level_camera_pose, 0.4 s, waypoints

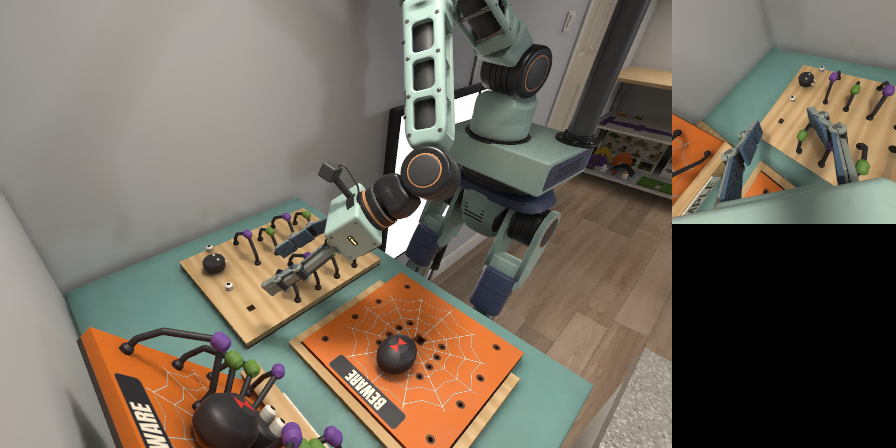R -84 395 451, -77 64 7, 9 0 100, 80. Camera 486, 1 57 82, 100 -2 0
R479599363423564507509500600080

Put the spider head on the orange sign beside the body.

R451599381429564472464501593080
